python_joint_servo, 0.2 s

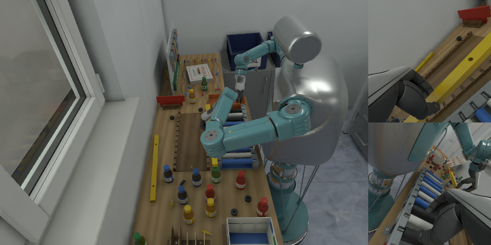R joints 42 78 -49 134 100 -60 -44, 292 -224 133, 0 0 -100, 1 100 0, 40, tips 15 19 124, 21 74 125, 4 74 125. L joints 77 23 -85 122 45 -107 105, 407 65 137, -9 -1 -100, -96 -25 9, 18, tips 15 -30 124, 19 -63 125, 3 -63 126. Torso joints 366. Base. Camera 178 990 1013, 28 -70 -65, -95 -29 -9
right.servo_j([0.725, 1.367, -0.860, 2.341, 1.740, -1.039, -0.771])
right.gripper.move(0.040)
right.move_thumb(0.015, 0.019, 0.124)
right.move_index(0.021, 0.074, 0.125)
right.move_middle(0.004, 0.074, 0.125)
left.servo_j([1.350, 0.407, -1.483, 2.125, 0.779, -1.875, 1.830])
left.gripper.move(0.018)
left.move_thumb(0.015, -0.030, 0.124)
left.move_index(0.019, -0.063, 0.125)
left.move_middle(0.003, -0.063, 0.126)
torso.move(0.366)
base.move(0.000, 0.000, 0.000)

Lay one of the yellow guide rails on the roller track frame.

right.servo_j([0.724, 1.368, -0.860, 2.342, 1.741, -1.037, -0.771])
right.move_thumb(0.016, 0.019, 0.124)
right.move_index(0.021, 0.075, 0.125)
left.servo_j([1.439, 0.236, -1.610, 2.019, 0.842, -1.828, 1.972])
left.gripper.move(0.003)
left.move_thumb(0.018, -0.060, 0.111)
left.move_index(0.020, -0.042, 0.117)
left.move_middle(0.004, -0.050, 0.120)
